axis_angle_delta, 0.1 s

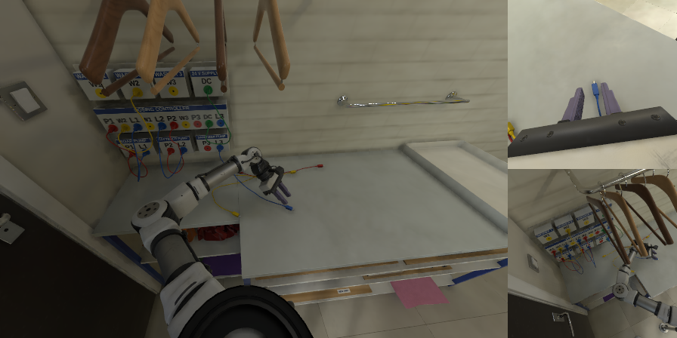R 673 -186 61, -38 -60 -71, -84 54 0, 32. Base. Camera 253 -9 610, 74 -8 -67, -11 -99 0

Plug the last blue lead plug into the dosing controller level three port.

position: -0.6 -0.7 -2.1; rotation: 0.00 0.00 1.00 1.5
base: 0.0 0.0 0.0
